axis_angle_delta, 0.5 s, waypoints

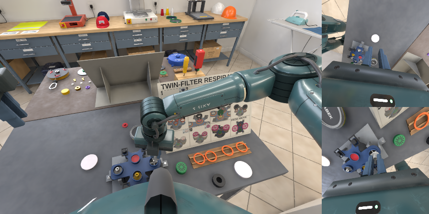R 337 19 114, 0 0 -100, -12 -99 0, 11. L 325 335 319, 0 0 -100, 91 42 0, 18. Base. Head 0 45. Camera 111 1 566, 71 0 -70, 0 -100 0

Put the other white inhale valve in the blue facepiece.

right position: -0.3 0.9 -1.6; rotation: 1.00 -0.05 0.00 0.4; gripper: 0.8
left position: 0.0 0.0 0.0
base: 0.0 0.0 0.0
